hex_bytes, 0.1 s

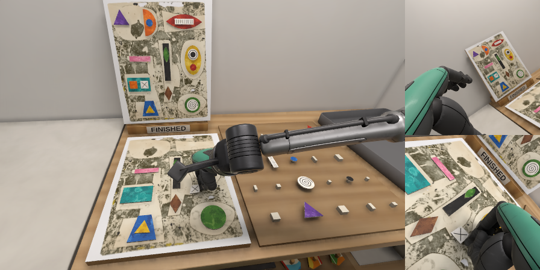R 11 382 311, 0 100 -1, -41 1 91, 0, tips 21 44 80, 17 48 125, 6 44 74, -10 40 66, -22 38 60. L -401 116 128, 37 75 56, -15 64 -76, 96, tips 15 12 123, 21 -106 124, 4 -106 125, -13 -107 122, -28 -104 102. Base. Head -9 26. Camera 419, 2 58 81, 100 -3 0

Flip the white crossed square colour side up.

7F480181C8057F37FFFFF800800800800800800800800800800800800800800800800800800800800800000800800800800800800800800800800800800800800800800800800800800
